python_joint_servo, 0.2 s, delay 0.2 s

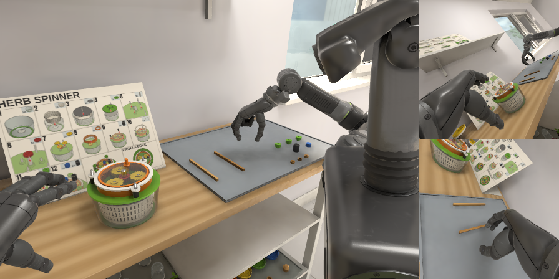R joints 119 110 -80 123 98 -78 3, 339 -457 107, 3 0 -100, 98 19 3, 45, tips 15 17 125, 24 76 126, 7 76 125, -10 40 66, -21 39 59. L joints 121 65 -110 98 6 48 90, 502 157 182, 15 -75 -64, -12 63 -77, 96, tips 15 12 123, 21 -106 124, 4 -106 125, -13 -107 122, -28 -104 102. Torso joints 176. Base. Camera 182 385 467, 30 -86 -40, -94 -34 2
right.servo_j([2.070, 1.923, -1.388, 2.139, 1.704, -1.370, 0.054])
right.gripper.move(0.045)
right.move_thumb(0.015, 0.017, 0.125)
right.move_index(0.024, 0.076, 0.126)
right.move_middle(0.007, 0.076, 0.125)
right.move_ring(-0.010, 0.040, 0.066)
right.move_little(-0.021, 0.039, 0.059)
left.servo_j([2.113, 1.134, -1.924, 1.708, 0.112, 0.837, 1.564])
left.gripper.move(0.096)
left.move_thumb(0.015, 0.012, 0.123)
left.move_index(0.021, -0.106, 0.124)
left.move_middle(0.004, -0.106, 0.125)
left.move_ring(-0.013, -0.107, 0.122)
left.move_little(-0.028, -0.104, 0.102)
torso.move(0.176)
base.move(0.000, 0.000, 0.000)

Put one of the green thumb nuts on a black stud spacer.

right.servo_j([2.097, 2.042, -1.441, 1.862, 1.825, -1.446, -0.431])
left.servo_j([2.110, 1.133, -1.925, 1.708, 0.112, 0.837, 1.561])
